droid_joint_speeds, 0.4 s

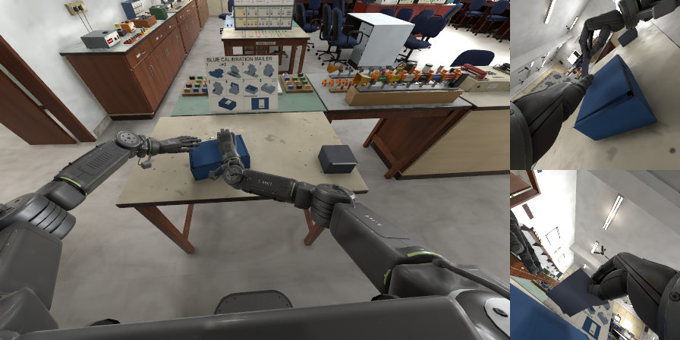R joints 54 6 -81 69 -58 -54 110, 666 93 159, 88 21 -42, 41 10 91, 0, tips 13 37 104, 17 46 105, 4 45 105, -10 43 101, -24 42 92. L joints 61 45 -68 59 125 -48 -72, 641 249 86, 18 -27 -95, -50 80 -32, 24, tips 46 -87 63, 22 -118 85, 4 -129 86, -15 -121 82, -34 -103 71. Torso joints 776. Base. Head -4 50. Camera 132 -2 591, 64 -5 -77, -7 -100 0

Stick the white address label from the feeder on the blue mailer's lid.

[-0.15, 0.00, -0.07, -0.05, -0.19, -0.08, 0.16, 0.99, 0.000, 0.000, 0.000, 0.000, 0.000, 0.000, 0.000, 0.000, 0.000, 0.000, 0.000, 0.000, 0.000, 0.000, 0.000, 0.00, 0.00, 0.00, -0.01, 0.00, 0.00, -0.01, 0.71, 0.000, 0.000, 0.000, 0.000, 0.000, 0.000, 0.000, 0.000, 0.000, 0.000, 0.000, 0.000, 0.000, 0.000, 0.000, 0.000, 0.000, 0.000, 0.000, 0.00, 0.00]
